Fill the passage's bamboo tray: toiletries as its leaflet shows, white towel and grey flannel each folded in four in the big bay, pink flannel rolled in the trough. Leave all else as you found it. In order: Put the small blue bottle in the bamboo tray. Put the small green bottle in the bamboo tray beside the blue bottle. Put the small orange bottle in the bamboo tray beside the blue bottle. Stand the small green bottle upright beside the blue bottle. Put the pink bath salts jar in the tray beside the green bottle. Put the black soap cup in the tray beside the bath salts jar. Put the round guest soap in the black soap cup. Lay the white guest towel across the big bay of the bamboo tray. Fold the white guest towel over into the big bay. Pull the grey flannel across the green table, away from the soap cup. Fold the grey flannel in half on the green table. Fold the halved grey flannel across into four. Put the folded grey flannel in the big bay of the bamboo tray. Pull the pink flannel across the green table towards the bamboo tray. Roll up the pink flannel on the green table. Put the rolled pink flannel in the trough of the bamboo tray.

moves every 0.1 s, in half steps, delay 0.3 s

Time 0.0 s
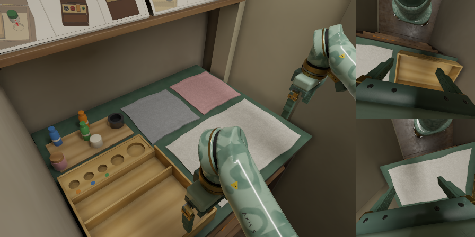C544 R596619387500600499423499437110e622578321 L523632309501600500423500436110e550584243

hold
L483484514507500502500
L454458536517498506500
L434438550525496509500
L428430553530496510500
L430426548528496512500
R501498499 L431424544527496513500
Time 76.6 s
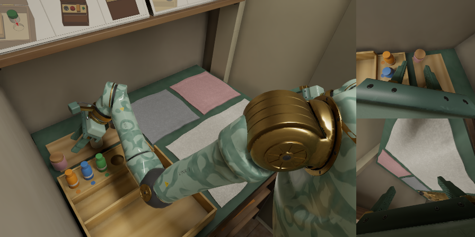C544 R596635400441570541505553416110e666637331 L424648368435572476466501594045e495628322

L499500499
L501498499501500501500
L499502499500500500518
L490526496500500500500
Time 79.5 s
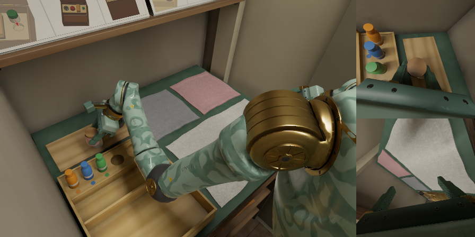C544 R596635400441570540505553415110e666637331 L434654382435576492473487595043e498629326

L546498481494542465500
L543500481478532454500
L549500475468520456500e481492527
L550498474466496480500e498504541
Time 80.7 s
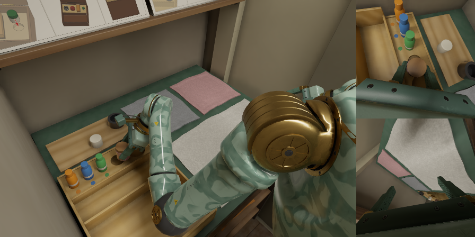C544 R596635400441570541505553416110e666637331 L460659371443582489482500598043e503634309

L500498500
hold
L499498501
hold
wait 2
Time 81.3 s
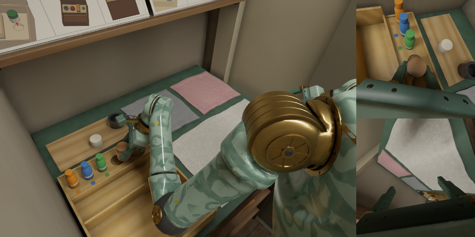C544 R596635400441570541505553416110e666637331 L460659372443582490482500598043e503634309

L483498494498500516500
L468500490497500531500
L469506488495500530500
L480510491497500520500
L492506497498500510500
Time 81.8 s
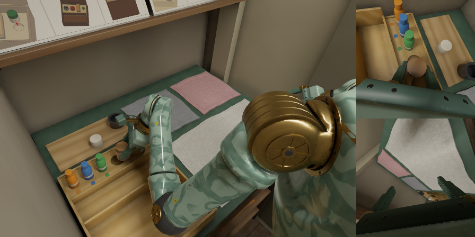C544 R596635400441570541505553416110e666637331 L458659372440579489482500598043e502633308

hold
hold
hold
hold
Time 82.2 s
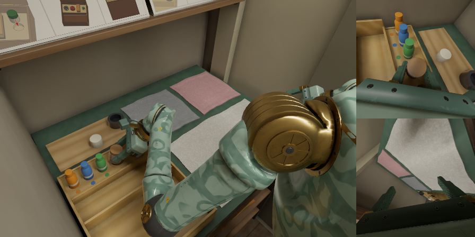C544 R596635400441570541505553416110e666637331 L454661370428569487482500598043e498630305

L501502499
L501506499
L503508500
L507506502
L508504503500500497500
L506502500500500492500
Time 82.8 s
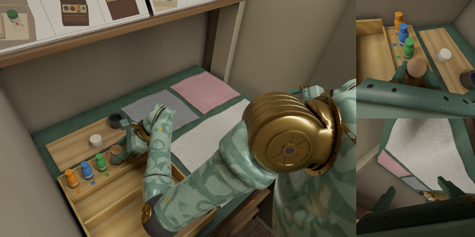C544 R596635400441570541505553416110e666637331 L454662370428569487482500598043e498630305

L501504499503500486500
L499506499505500482500
L496506499505500479500
L496506499503500480500
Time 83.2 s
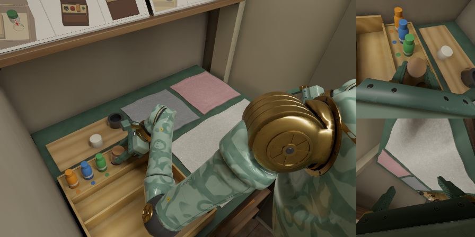C544 R596635400441570541505553416110e666637331 L455663370430571487482500598043e498630306

L496508499502500484500
L496508499
L497506500501500499500
L500506500
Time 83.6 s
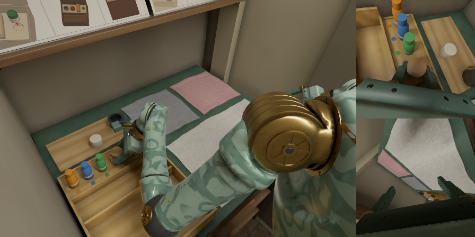C544 R596635400441570541505553416110e666637331 L454664370441580489482500598043e498630305

L501504499
L501502499
hold
hold
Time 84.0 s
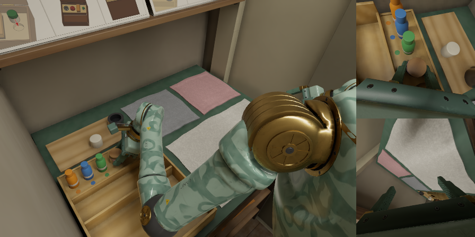C544 R596635400441570541505553416110e666637331 L454666370444582490482500598043e497630305

L500502500499500499515
hold
hold
hold
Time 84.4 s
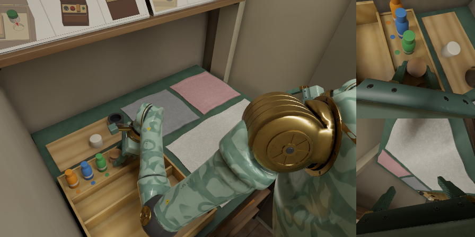C544 R596635400441570541505553416110e666637331 L454667370444582490482500598044e497630305

L506484500
L518456502
L524436510501502501500
L521432524501504501500
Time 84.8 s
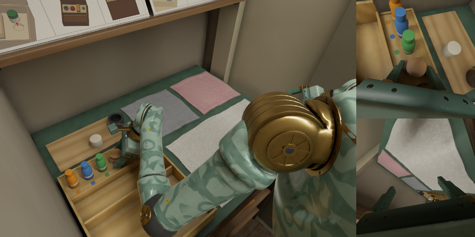C544 R596635400441570541505553416110e666637331 L454667370444582489482501598058e497630306

L509442547501510499500
L496462576500520497500
L487486593500526497500
L486510600501530496500
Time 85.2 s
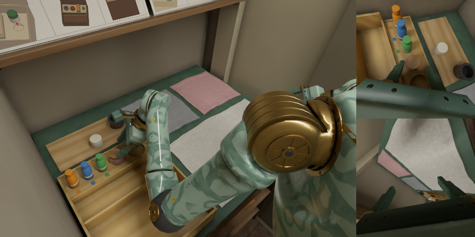C544 R596635400441570541505553416110e666637331 L458654374444582492485499599058e501633310

L486526600502534493500
L483532600503538494500
L478522599503538500500
L473502599501536507500
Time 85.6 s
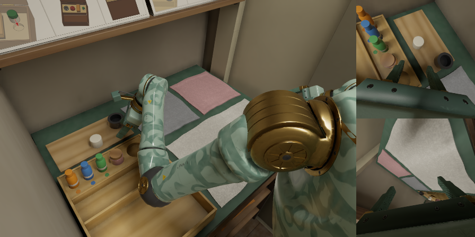C544 R596635400441570541505553416110e666637331 L456653394446584502504500600058e494627322

L473488582503530509500
L484490544503518506500
hold
hold
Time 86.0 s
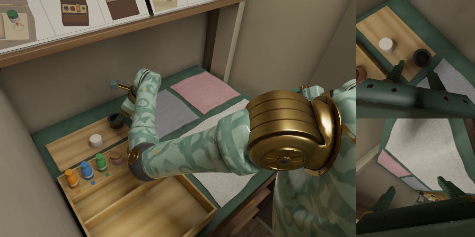C544 R596635400441570541505553416110e666637331 L451656414447583515529501596058e487618333

hold
hold
hold
L503500500
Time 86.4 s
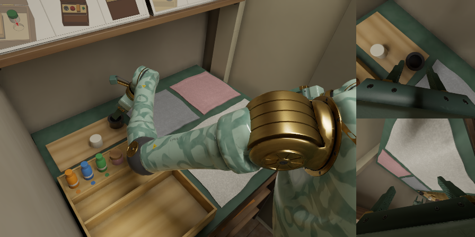C544 R596635400441570541505553416110e666637331 L449656417446582519534501594058e486615336

hold
hold
hold
L487528504501500501524
L474556508
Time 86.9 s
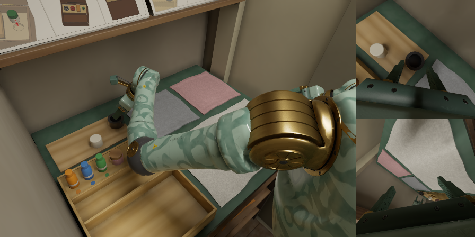C544 R596635400441570541505553416110e666637331 L450656418446582519534500594058e486615336

L472560511
L476544509
L486524505
L494506500
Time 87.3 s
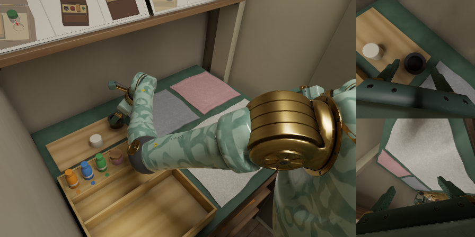C544 R596635400441570541505553416110e666637331 L446663419446582519533500594082e487615337

hold
hold
hold
hold
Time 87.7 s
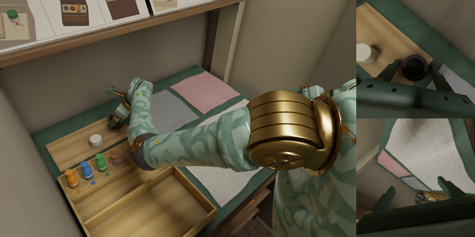C544 R596635400441570541505553416110e666637331 L444668420446582519534500594082e488615339

L500498500
hold
hold
hold
L500498500500500500471
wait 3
L500482497
